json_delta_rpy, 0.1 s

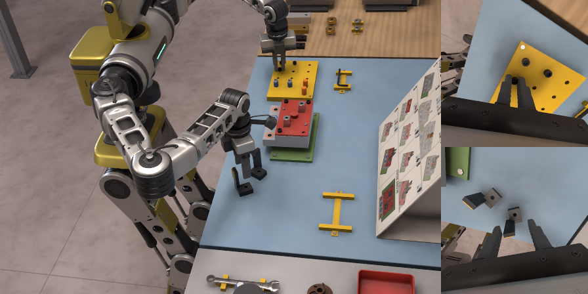R 355 -195 970, 0 0 -100, 51 -86 0, 50. L 369 353 915, 0 0 -100, 97 25 0, 12. Base. Camera 670 -1291 2017, -24 72 -65, 97 22 -12

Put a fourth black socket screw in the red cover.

{"left": {"position": {"x": 0.3, "y": -0.4, "z": 5.0}, "grip": 0.00}}
